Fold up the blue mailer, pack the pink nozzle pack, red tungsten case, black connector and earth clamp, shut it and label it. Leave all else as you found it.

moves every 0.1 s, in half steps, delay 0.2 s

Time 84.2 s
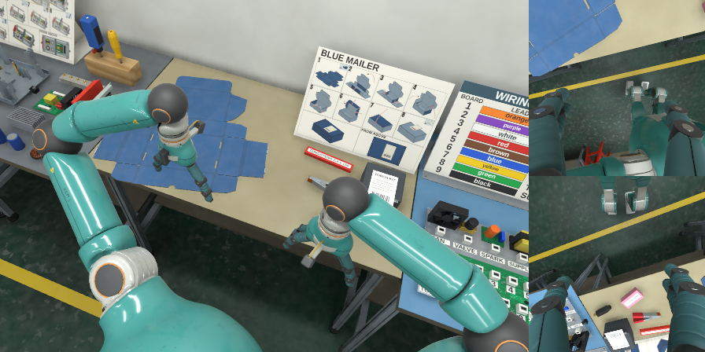C554 R538676326500600501420500560126t500425646i512574647m488574647e593637279 L463673373500600499580500440126t500575645i512426647m488426647e398651381

hold
R500496500 L500496500
R500488500e503508514 L498488499e498486496
R498474499e506506520 L498474499e496472495
R498464499e504494519 L500464500501500498500e496462495
R498454499501500498500e500482514 L500456500e499456494
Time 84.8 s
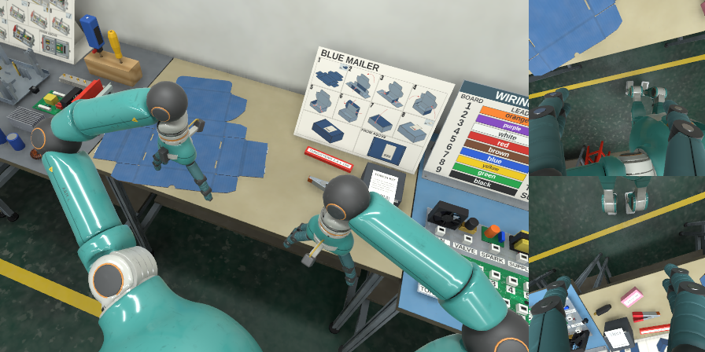C554 R537672326500600501420500560126t500425646i512574647m488574647e593638281 L463669373500600500580500440126t500575645i512426647m488426647e398648380

R500446500e496476514 L499446497e504454498
R498448499e495472508 L499446497e504454498
R500454500e495470504 L500454500e502456497
R500460500e496470502 L500460500e498460496
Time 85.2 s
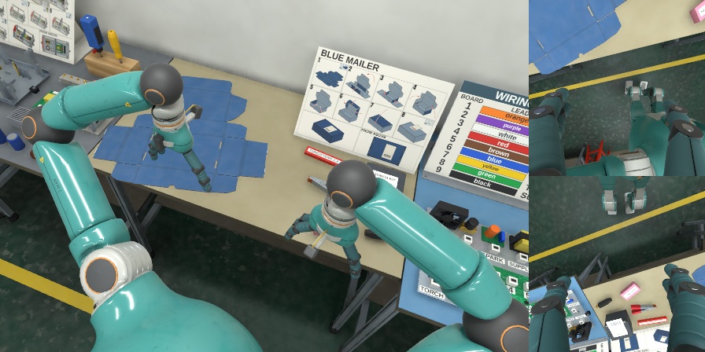C554 R537661326501600501420500560126t500425646i512574647m488574647e592633284 L463657373500600500580500440126t500575645i512426647m488426647e398638380

R498460499e497468501 L498460499e498460496
R498458499e496464500 L498456499503500499500e498456496
R501452498501500498500e495462497 L500450500e499452494
R501452498e493460496 L500452500e499452494
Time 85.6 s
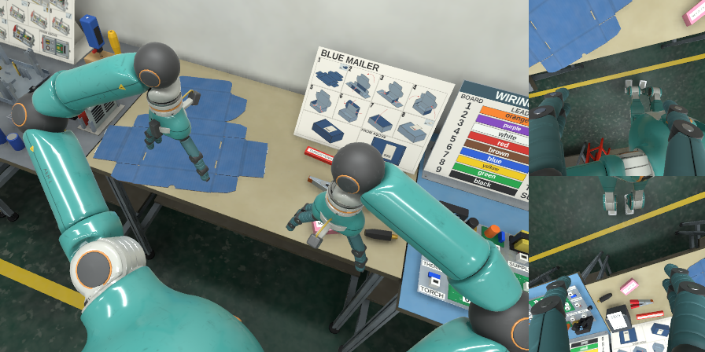C554 R537652326501600501420500560126t500425646i512574647m488574647e591625284 L463648373501600501580500440126t500575645i512426647m488426647e398629379

R498456499e493460493 L499456497e497454493
R498460499e493462493 L498458499e495456492
R498458499e492462490 L498456499e497456493
R500454500e489458488 L500454500501500498500e497454491
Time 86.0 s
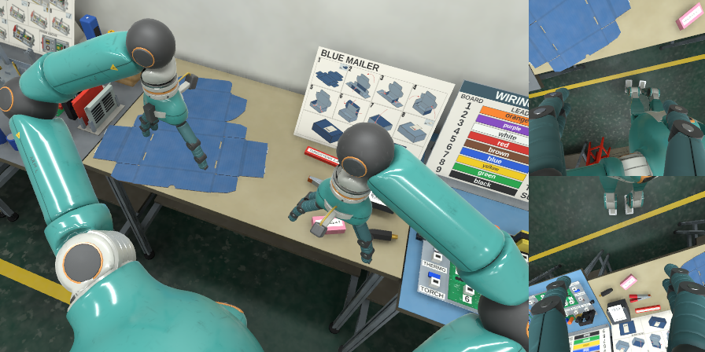C554 R537643325502600502420500560126t500425646i512574647m488574647e590617283 L462639372501600501580500440126t500575645i512426647m488426647e397619377

R500460500e490462486 L500460500e495456490
R501466498e488468485 L500464500500500500500e498460492
R502470501e486470481 L502468501e498458489
R502482504499500502500e486480484 L502480504499500502500e497464486
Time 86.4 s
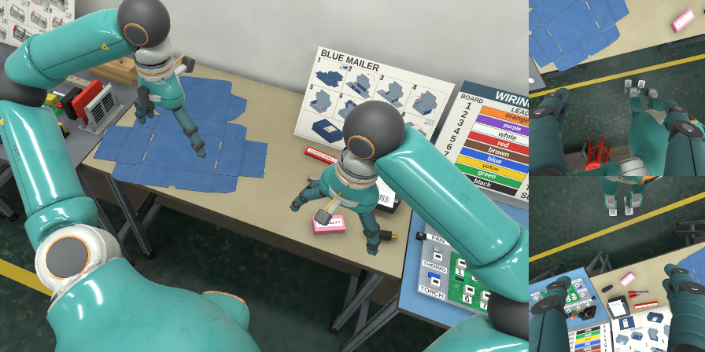C554 R537634325502600502420500560126t500425646i512574647m488574647e587608280 L462630372501600501580500440126t500575645i512426647m488426647e397609375

R504496505e492498495 L504496505498500503500e500480493
R506506506496500502500e498514506 L506506506e504498500
Le502504504
hold
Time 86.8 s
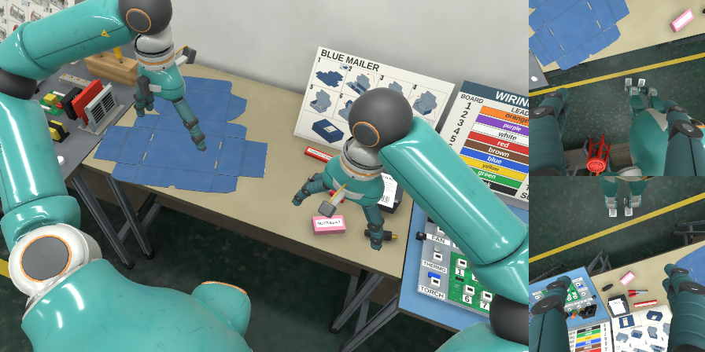C554 R538632326500600500420500560126t500425646i512574647m488574647e585607279 L463629373499600499580500440126t500575645i512426647m488426647e397605374

L497494498
hold
L498498499 B500501501
R500500500 B500504502
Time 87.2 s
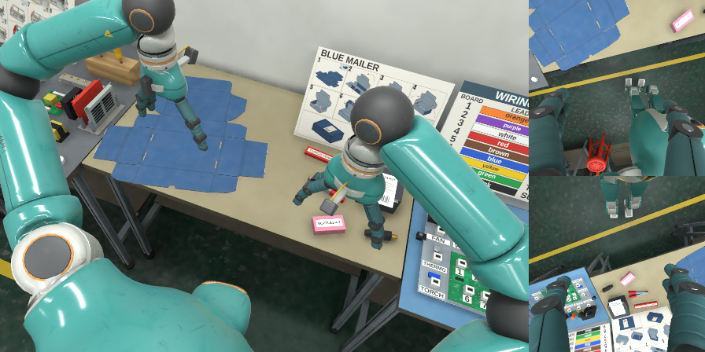C554 R538632326500600500420500560126t500425646i512574647m488574647e585608279 L463628373500600500580500440126t500575645i512426647m488426647e397605374

B501508505
B502513508
L497498501498500499500 B502518511
B502522513
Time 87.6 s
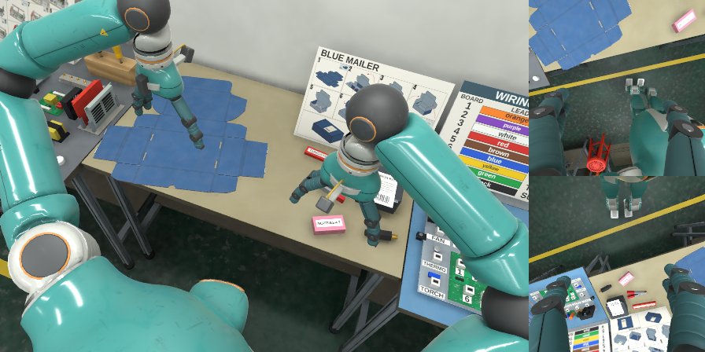C554 R535632329500600500419500559126t500425646i512574647m488574647e583608283 L460628375499600500581501441126t500575645i512426647m488426647e393605375

L497500501 B502525515
B503528517
B503531519
B503534520
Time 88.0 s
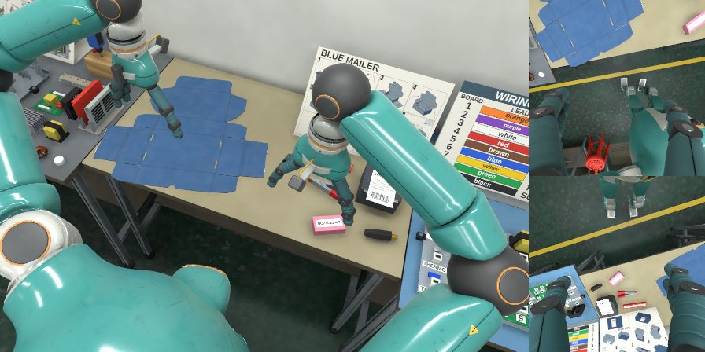C554 R524632339500600500416500555126t500425646i512574647m488574647e574608295 L446628382500600499583500444126t500575645i512426647m488426647e380605379

B503536521
B504537522
B504537523
B503537523
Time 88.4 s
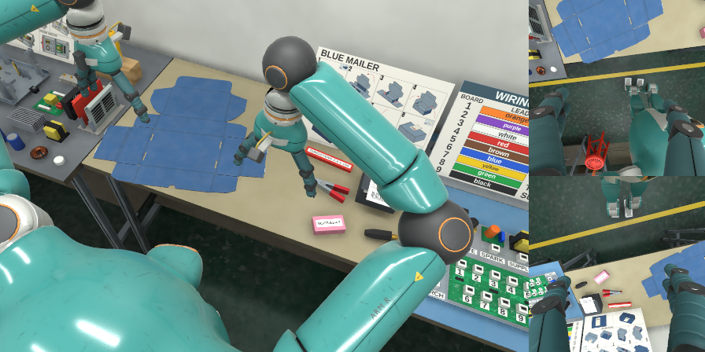C554 R505632355500600500413500549126t500425646i512574647m488574647e560608312 L425628392500600499587500451126t500575645i512426647m488426647e361605383

B503537522
B503536521
B503534520
B503532519
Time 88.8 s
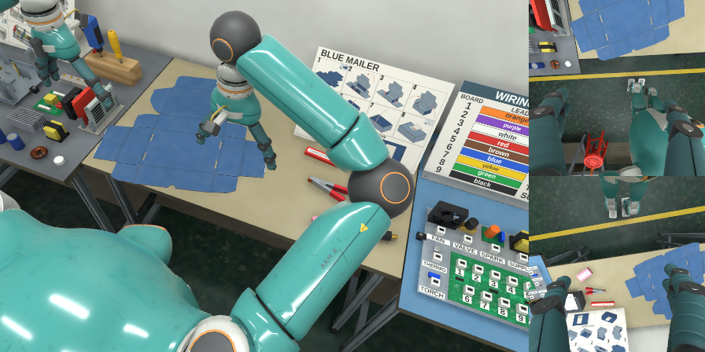C554 R489632366500600500410500544126t500425646i512574647m488574647e544608329 L406628398500600499590500456126t500575645i512426647m488426647e341605386

B503529518
B503525516
B502521513
B502518510
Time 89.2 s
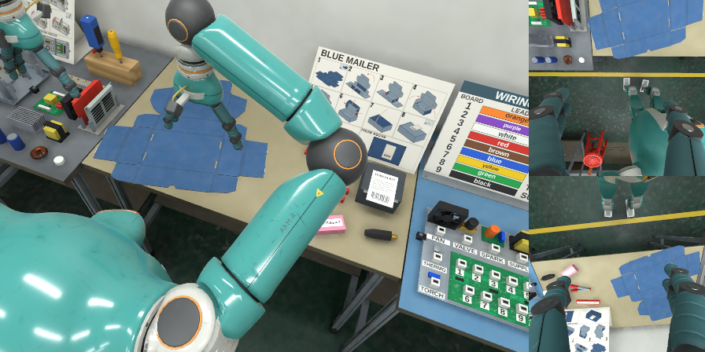C554 R473632375500600500408500539126t500425646i512574647m488574647e531608341 L390628403500600499592500461126t500575645i512426647m488426647e325605387

B502514508
B501509506
hold
hold
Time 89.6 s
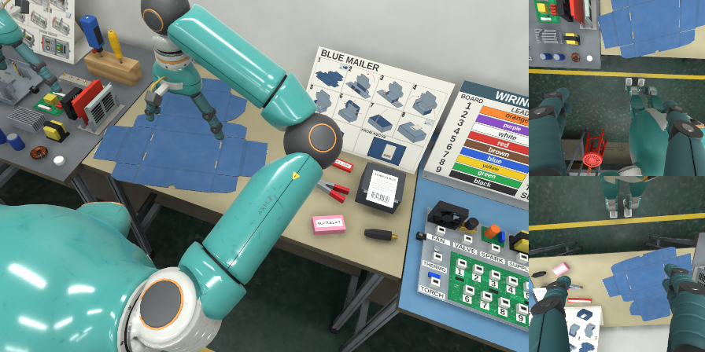C554 R465632380500600500407500536126t500425646i512574647m488574647e524608347 L381628405500600499593499463126t500575645i512426647m488426647e317605388

hold
hold
hold
hold
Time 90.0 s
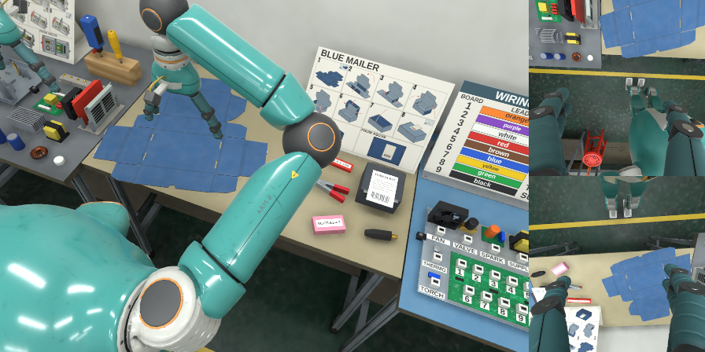C554 R466632379500600500407500536126t500425646i512574647m488574647e524608347 L382628405500600499593500463126t500575645i512426647m488426647e317605388

hold
hold
Lt500501500i500499500m500499500
Lt500506497i500494497m500494497
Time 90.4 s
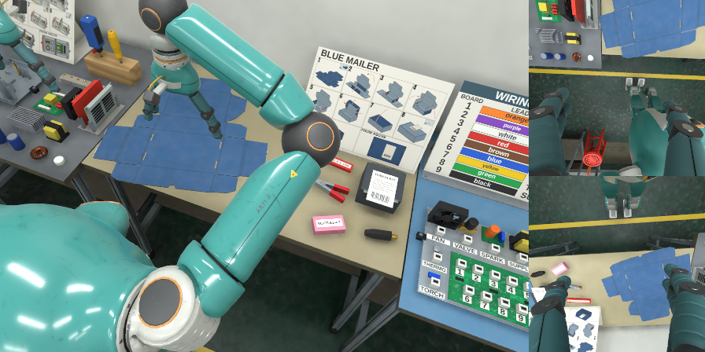C554 R466632379500600500407500536126t500425646i512574647m488574647e524608347 L382628405500600499593500463126t500575645i512426647m488426647e317605388

Lt500515490i500484491m500484491
Lt500523483i500477485m500477485
Lt500521483i500477485m500477485
Li500485489m500485489
hold
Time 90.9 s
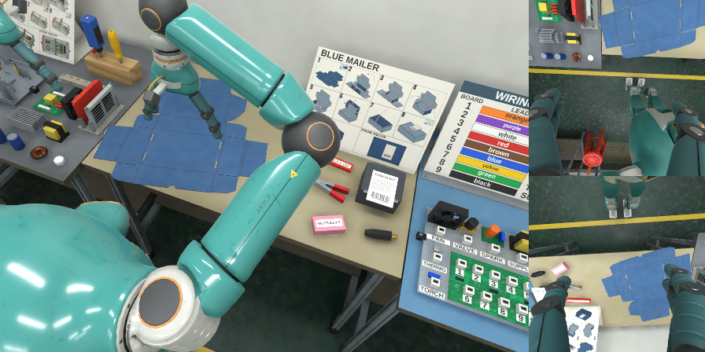C554 R466632380500600500407500536126t500425646i512574647m488574647e524608347 L381628405500600499593500463126t500592634i512409637m488409637e317605388

hold
hold
hold
L501502498498500499500
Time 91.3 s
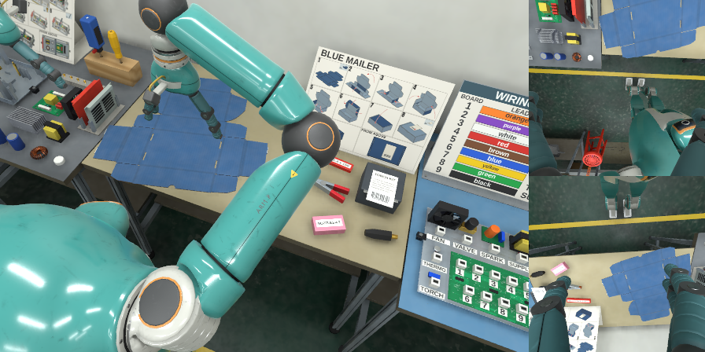C554 R466632380500600500407500536126t500425646i512574647m488574647e524608347 L381628405500600499593500463126t500602626i512398629m488398629e317605388

L503506495496498500500
L507512490491498499500
L511516483487496499500
L514520478482494498500
L517522473479492496500e499504502
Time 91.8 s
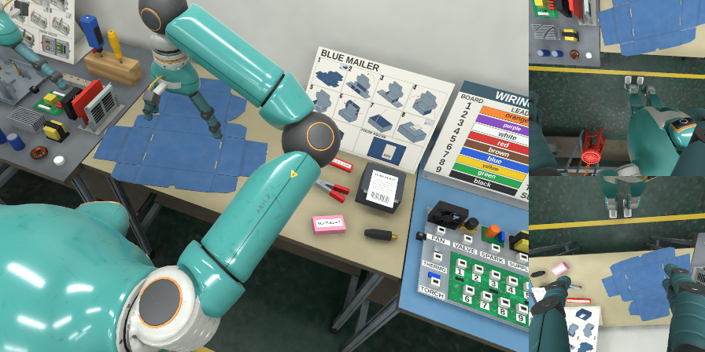C554 R466632380500600500407500536126t500425646i512574647m488574647e524608347 L383630403501600493594497465126t500602626i512398629m488398629e317606388

L519526467473490494500e500502500
L521526461469488497500e497504501
L522526455463484498500e499504502
L525524450458480499500
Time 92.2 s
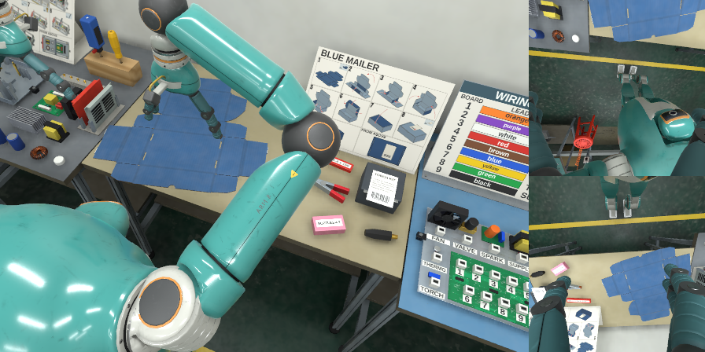C554 R466632380500600500407500536126t500425646i512574647m488574647e524607347 L387635396504597477595489472126t500602626i512398629m488398629e317606389

L528520446453478498500
L530516443450474501500e498510503
L532510442443470504500e499506502
L534500444438466508500
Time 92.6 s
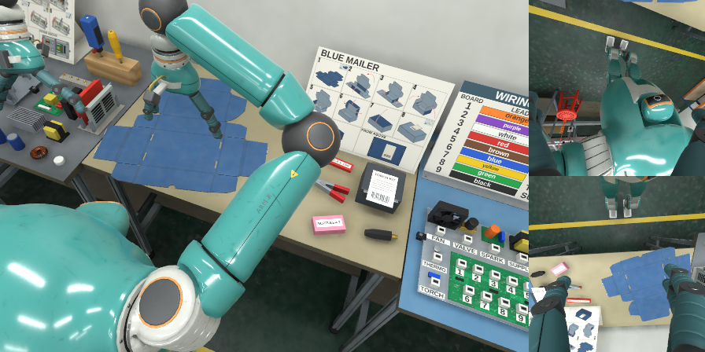C554 R466632380500600500407500536126t500425646i512574647m488574647e524608347 L392640384510585448598483492126t500602626i512398629m488398629e317609390

L538494448435462513500
L543488456430460516500e498516506
L547480468425456520500e498514503
L550476482422454525500e498516503
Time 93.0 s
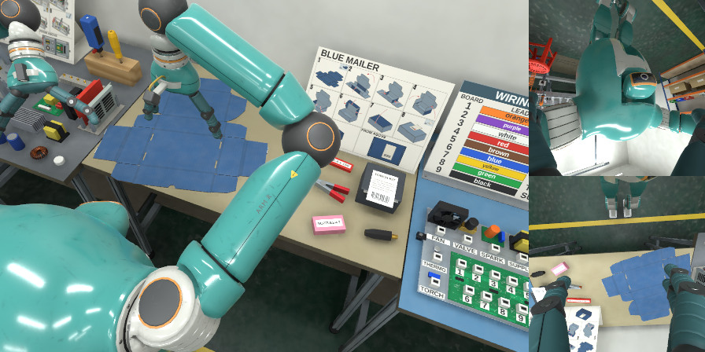C554 R466632380500600500407500536126t500425646i512574647m488574647e524608347 L401639372523555420597495524126t500602626i512398629m488398629e317612391

L553476499418454531500e496514502
L558480521413452534500e495520504
L566484545414448533500e498516503
L576494573419442529500e498514503
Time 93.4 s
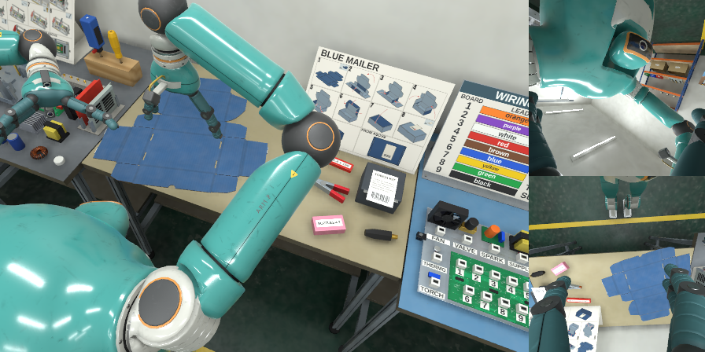C554 R466632379500600500407500536126t500425646i512574647m488574647e524608347 L413633369546510412581537547126t500602626i512398629m488398629e317615392

L582504601433436523500e501516506
L582518620452430519500e503514507
L574528629474430519500e503512507
L561538630486434522500e505512508
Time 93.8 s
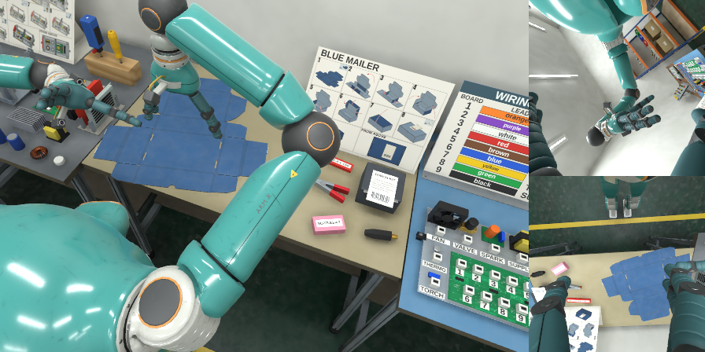C554 R466632379500600500407500536126t500425646i512574647m488574647e524607347 L430632388581481444548576543126t500602626i512398629m488398629e318618394

L546546628489436524500e507506507
L532558621490440530500e507506507
L518568612492446535500e509506508
L505574599493454541500
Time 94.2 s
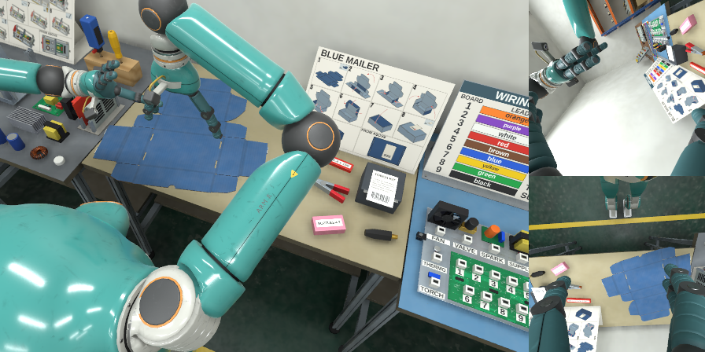C554 R466632380500600500407500536126t500425646i512574647m488574647e524607347 L443642417599492490511588547126t500602626i512398629m488398629e320620396

L497572586496460543500
L490566574500466545500
L483558563501474546500e515502510
L479548555502480544500e517500511
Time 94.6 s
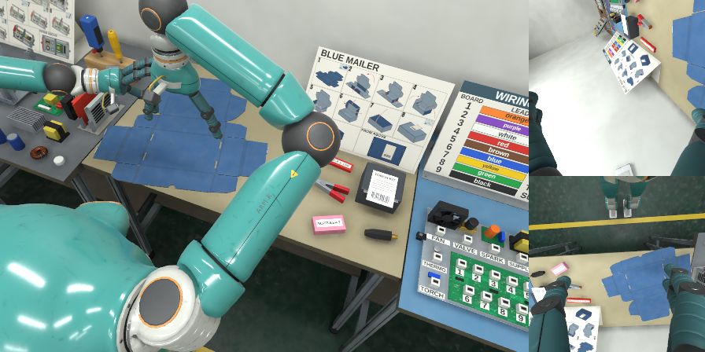C554 R466632380500600500407500536126t500425646i512574647m488574647e524608347 L443661440593526525466586538126t500602626i512398629m488398629e322623398

L476544544501484543500e515504510
L473542535498488544500e517506511
L468534524496492543500e515504510
L465534513494496542500e515506510
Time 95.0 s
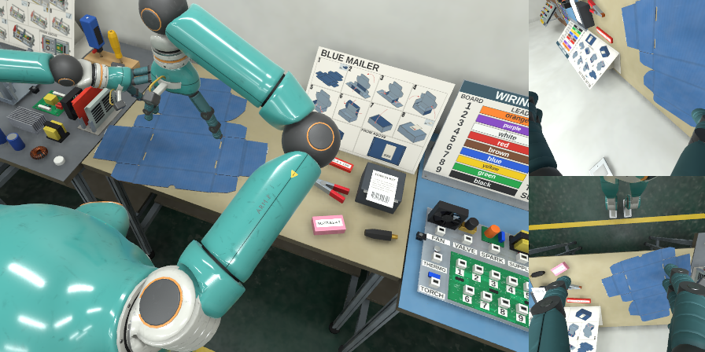C554 R466632380500600500407500536126t500425646i512574647m488574647e524607347 L439670449579551534439572533126t500602626i512398629m488398629e325623400

L466530504491498540500e515506510
L466522497491500537500e516502508
L465524492489504536500e513506509
L468516487488506533500e512506508
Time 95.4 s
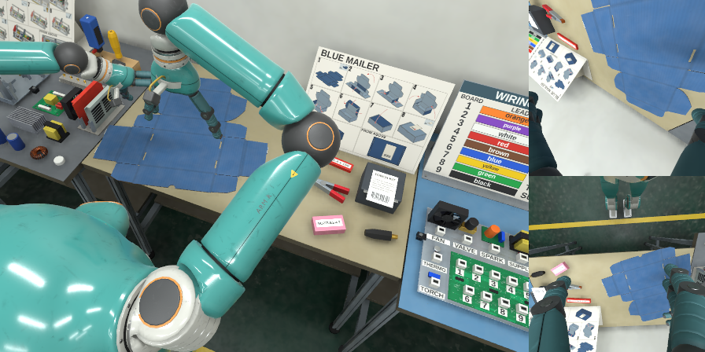C554 R466632380500600500407500536126t500425646i512574647m488574647e524608347 L431678451559574533419552528126t500602626i512398629m488398629e328624402

L468514484486506529500e512506508
L470508480485508526500e511502505
L471506479486510525500e511504505
L474502478489510521500e508504505
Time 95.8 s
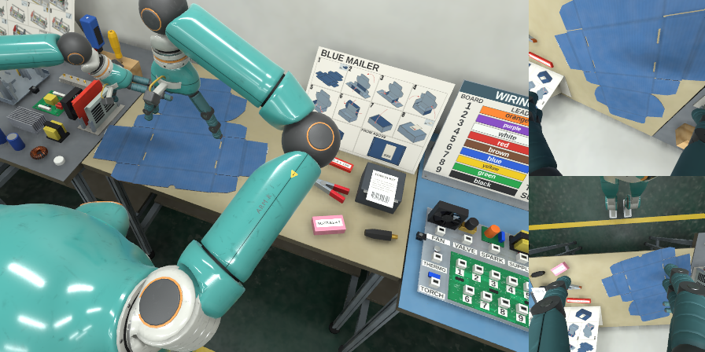C554 R466632380500600500407500536126t500425646i512574647m488574647e524608347 L423682448541588523410535528126t500602626i512398629m488398629e331625403

L476504478487508520500e508504505
L479500481487508516500e508504505
L482494484490508512500e508500503
L485500483490508512500e508502503
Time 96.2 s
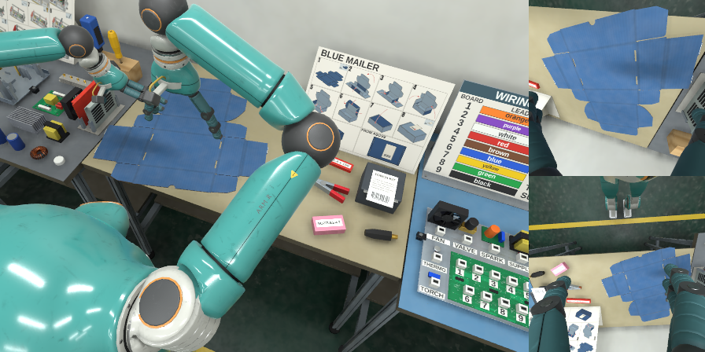C554 R466632380500600500407500536126t500425646i512574647m488574647e524607347 L417683442528595511408524532126t500602626i512398629m488398629e332626404

L487498487493506510500e508502503
L489500491495506508500
L493500493494504506500
L496498495
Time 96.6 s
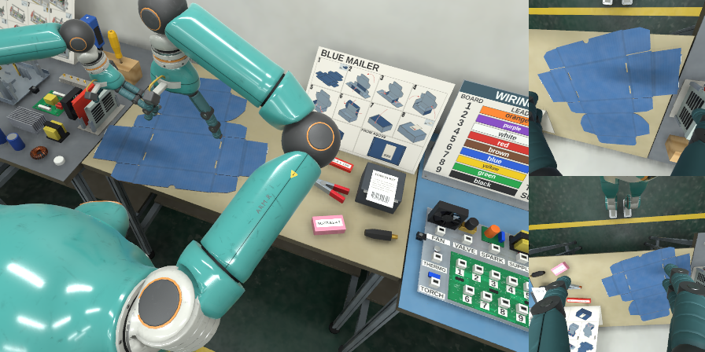C554 R466632379500600500407500536126t500425646i512574647m488574647e524607347 L414682439521598504408518535126t500602626i512398629m488398629e333626405

hold
hold
hold
hold
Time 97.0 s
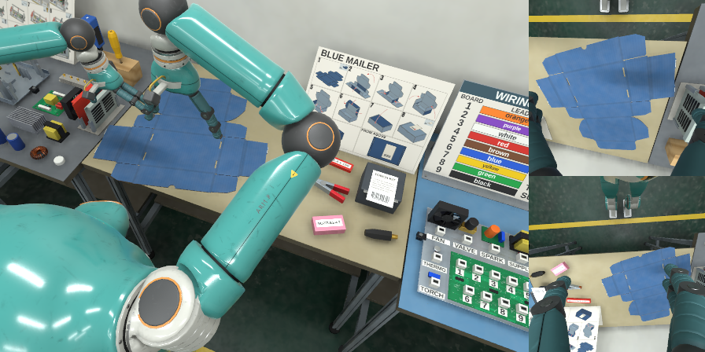C554 R466632380500600500407500536126t500425646i512574647m488574647e524607347 L413682438519598502408518536126t500602626i512398629m488398629e333626405

Rt500496498i500504498m500504498
Rt500487492i500514493m500514493
Rt500479486i500523487m500523487
Rt500477482i500524484m500524484
Ri500517487m500517487
hold
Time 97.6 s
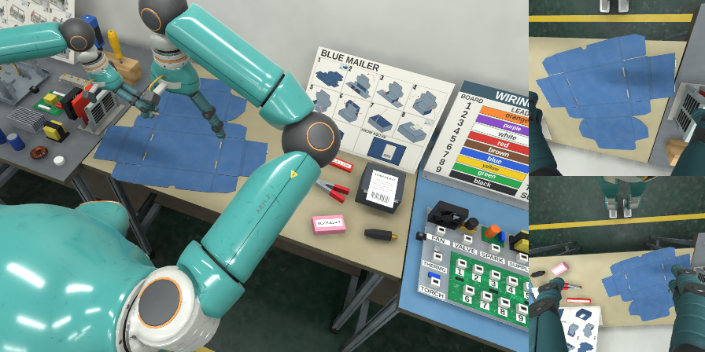C554 R466632380500600500407500536126t500410636i512590639m488590639e524607347 L413682438519598502408518536126t500602626i512398629m488398629e333626405

hold
hold
R506528528504498500500t500503503i500496503m500496503e510496492 L498528532500494500500t500497503i500504502m500504502
R514558556512494500500t500512510i500487508m500487508e515492484 L498558563500488500500t500488510i500513508m500513508
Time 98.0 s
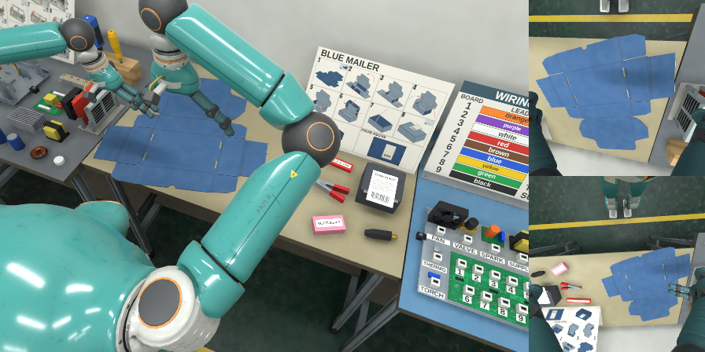C554 R466632380500600500407500536126t500398626i512601629m488601629e524607347 L413682438519598502408518536126t500602626i512398629m488398629e333626405

R519570570513492501500t500512510i500487508m500487508e514494485 L496574576500484500500t500488510i500513508m500513508
R518562569513492501500t500512510i500488508m500488508e509506494 L498566577503484499500t500488510i500513509m500513509
R517568566513494501500t500511508i500490507m500490507e507530507 L495574573500484500500t500489508i500511507m500511507
R514568566516492501500t500512508i500488508m500488508 L494570575500484500500t500489508i500512508m500512508
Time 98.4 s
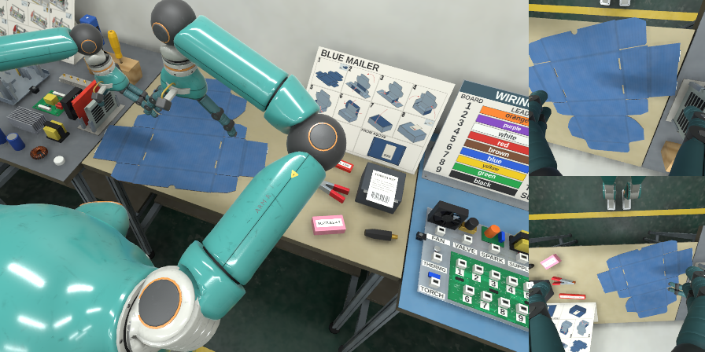C554 R469645393499600508405497532126t500410636i512589637m488589637e527607345 L412696453519598504405517526126t500590636i512411637m488411637e339634408

R516568567514492500500t500513507i500487507m500487507 L496570576502484501500t500488507i500512507m500512507
R516568567513494501500t500511505i500487505m500487505 L497574572503486499500t500489505i500511505m500511505
R515568565513494501500t500509503i500488503m500488503 L497580556503490499500t500490503i500512503m500512503
R515568565514492500500 L496582536502492501500t500493501i500510501m500510501
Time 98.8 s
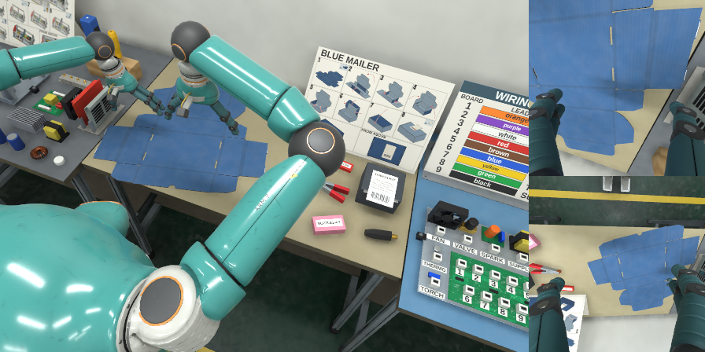C554 R472658406498599516404494526126t500422644i512577645m488577645e527616348 L411709467518598505403517517126t500579643i512423645m488423645e350643411

R515568565516492501500t500504500i500494500m500494500 L499554516t500496500i500506500m500506500
R515570565515494503500t500504500i500495500m500495500 Lt500497500i500504500m500504500
R515568565513494501500i500496500m500496500 Lt500497500i500503500m500503500
R515568565514492500500t500503500 L500500500t500497500
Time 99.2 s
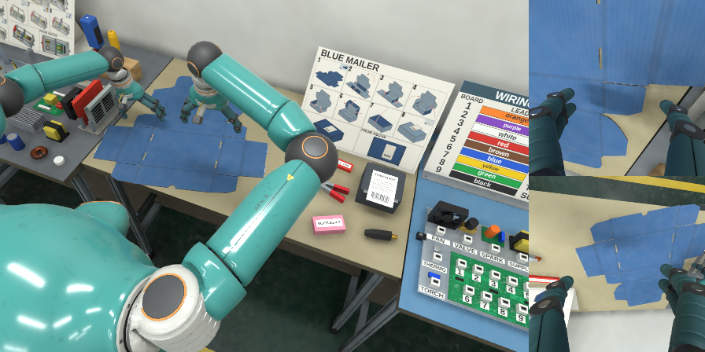C554 R475673421496596526403490521119t500430646i512566647m488566647e527626351 L411723473518598506402517512118t500570645i512434647m488434647e356650411

R517570566514492500500t500503500 Lt500496500
R517570566513494501500t500501500i500498500m500498500 Lt500498501i500503501m500503501
R515568565513494501500t500507502i500493501m500493501 Lt500492502i500507501m500507501
R517568566514492500500t500502500i500498500m500498500 Lt500499500i500501500m500501500
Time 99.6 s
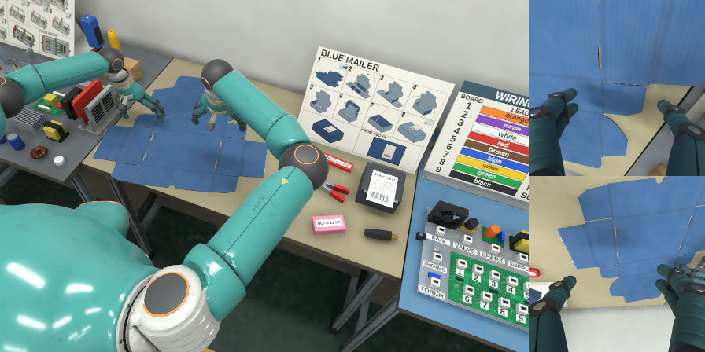C554 R478688436494594535402488514112t500434646i512563647m488563647e524637354 L411723473517598507402517512112t500565646i512437647m488437647e356650411

R517570566514492500500i500502500m500502500 Lt500494501i500504501m500504501
R515570565515494503500 Lt500503498i500496499m500496499
R515570565515494503500t500499499 Lt500502499
R515570565513494501500
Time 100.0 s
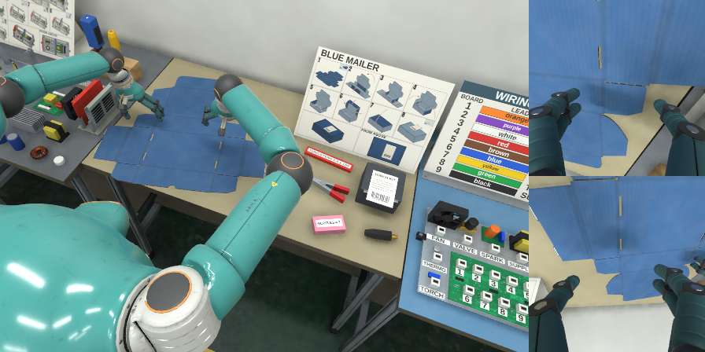C554 R482704452490589544401486507108t500437646i512562647m488562647e517647357 L411723473517598507402517512103t500561647i512441648m488441648e356650411

R511578550510494499500
R507582530507496500500
R503554514
hold
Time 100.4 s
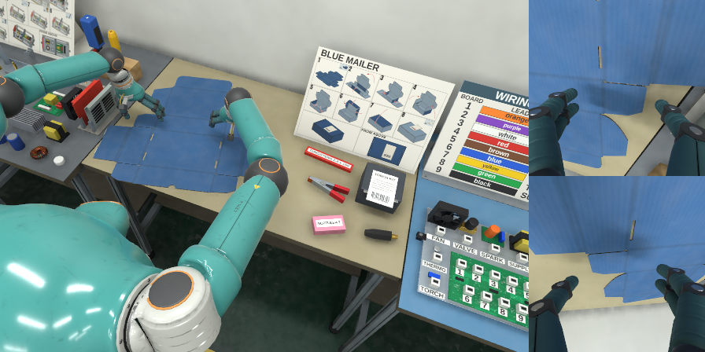C554 R485721463488586550401485502110t500436645i512563647m488563647e504658361 L411723474517598507402517512109t500564646i512437647m488437647e356650411

hold
hold
R494506494 L505514496
R490510489 L510524492
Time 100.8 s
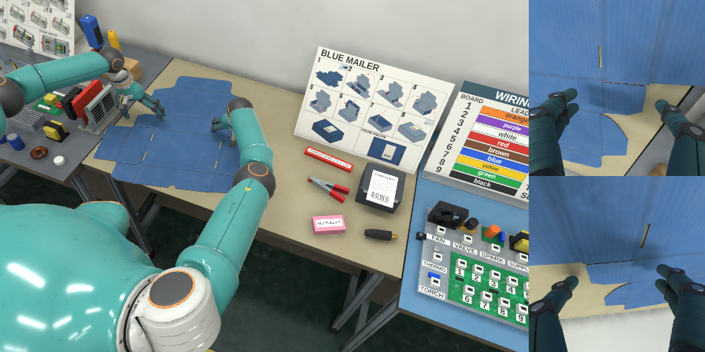C554 R485723464488585550401485502110t500436645i512563647m488563647e503659361 L411723473518598507402517512109t500564646i512437646m488437646e356650411

R492512490 L507522493
R498510496 L502514497
R498510499 L501510498
R498512499500500500500 L500510500
